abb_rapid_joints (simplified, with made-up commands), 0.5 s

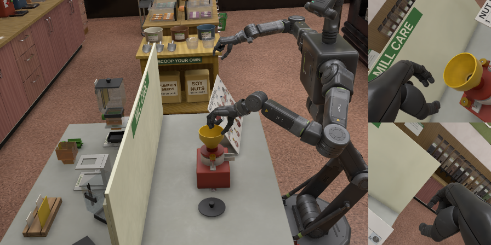R joints 98 94 -95 124 48 -36 48, 466 -384 362, 50 5 -87, 86 7 50, 22, tips 15 21 124, 15 73 125, 7 43 74, -10 40 66, -22 39 60. L joints 34 66 -22 114 66 -56 -3, 501 318 308, 37 3 -93, -79 54 -30, 38, tips 15 -20 124, 24 -74 126, 6 -74 125, -10 -40 66, -22 -39 60. Torso joints 384. Base. Camera 538 1673 1133, 6 -86 -50, -100 -3 -7
T_ROB_R: MoveAbsJ [98.1,93.5,-95.0,124.1,48.2,-35.8,47.9], v10, fine, tool0;
T_ROB_R: g_MoveTo 21.9;
T_ROB_R: Set_thumb [14.9,21.0,124.3];
T_ROB_R: Set_index [15.1,72.8,125.2];
T_ROB_R: Set_middle [6.5,43.0,74.4];
T_ROB_R: Set_ring [-9.9,40.3,66.1];
T_ROB_R: Set_little [-21.7,39.1,59.8];
T_ROB_L: MoveAbsJ [34.3,66.4,-22.5,113.6,65.8,-55.5,-2.5], v10, fine, tool0;
T_ROB_L: g_MoveTo 38.4;
T_ROB_L: Set_thumb [14.8,-20.4,124.2];
T_ROB_L: Set_index [23.5,-73.8,125.6];
T_ROB_L: Set_middle [6.2,-73.8,125.2];
T_ROB_L: Set_ring [-9.8,-40.1,66.2];
T_ROB_L: Set_little [-21.5,-38.6,59.7];
Set_torso [384.1];
Set_base [0.0,0.0,0.0];

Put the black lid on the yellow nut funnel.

T_ROB_R: g_MoveTo 22.1;
T_ROB_R: Set_thumb [15.1,21.2,124.3];
T_ROB_R: Set_middle [6.5,43.0,74.6];
T_ROB_R: Set_ring [-10.0,40.1,65.4];
T_ROB_R: Set_little [-21.5,39.1,59.9];
T_ROB_L: MoveAbsJ [28.2,68.7,-24.1,101.9,65.1,-45.6,-18.5], v300, fine, tool0;
T_ROB_L: Set_thumb [14.9,-20.3,124.2];
T_ROB_L: Set_index [23.5,-73.4,125.6];
T_ROB_L: Set_middle [6.2,-73.4,125.2];
T_ROB_L: Set_ring [-9.9,-40.1,65.6];
T_ROB_L: Set_little [-21.3,-38.6,59.8];
